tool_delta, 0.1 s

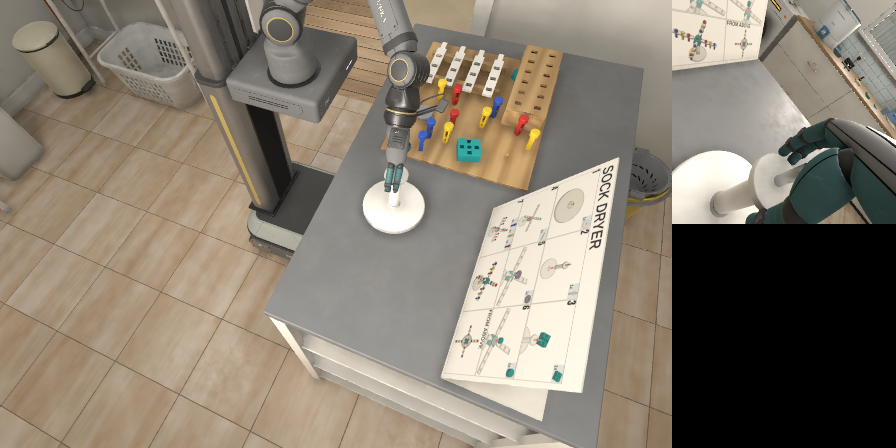R 79 729 533, 0 100 1, -29 1 -96, 61, tips 12 3 105, 18 76 106, 4 77 106. Base. Camera 1717, -6 87 49, 100 7 0

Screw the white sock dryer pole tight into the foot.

R500500500500501441501t500500500i500500500m500499500 B500500500
